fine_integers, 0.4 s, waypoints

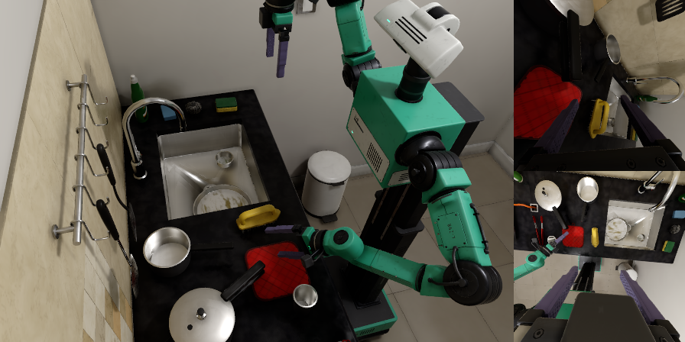R 370 -124 1477, 0 0 -100, 0 -100 0, 80. L 404 111 1024, 62 -52 -59, 33 -50 80, 80. Camera 642 665 2015, -19 -63 -75, -97 25 3
37015,-12357,147651,31414,-5,-26,8000,40421,11092,102365,21217,7741,5778,8000

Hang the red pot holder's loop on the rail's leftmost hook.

37065,-12335,147636,31419,-2,-17,8000,37582,10299,99527,20868,10174,4732,8000
